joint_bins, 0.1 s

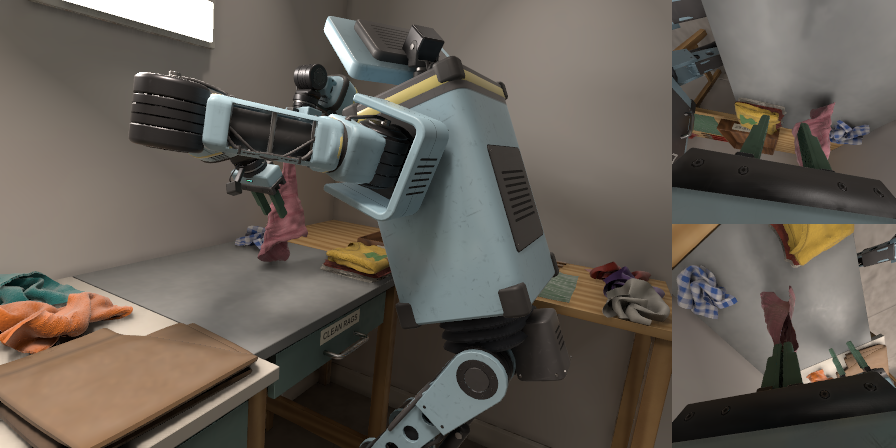R joints 122 17 -69 95 100 -101 6, 459 -11 1147, 4 20 -98, -97 26 1, 2. L joints 131 68 -106 133 113 -55 -32, 362 166 1017, 0 -57 -82, 100 0 -1, 40. Torso joints 435. Base. Camera -325 909 1192, 55 -81 -19, -82 -57 7

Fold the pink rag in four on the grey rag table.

129 127 130 127 130 126 123 7 128 128 128 128 128 128 128 93 128 128 128 128
